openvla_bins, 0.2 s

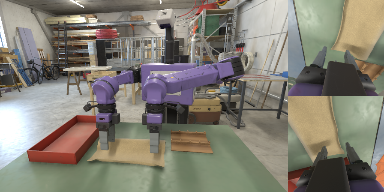R -138 179 621, 1 99 14, -15 14 -98, 62. L 40 177 580, 0 99 14, 15 -13 98, 60. Base. Camera 404, -2 -97 -26

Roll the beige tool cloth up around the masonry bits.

156 122 149 135 128 126 213 162 114 136 134 128 128 162 128 128 128
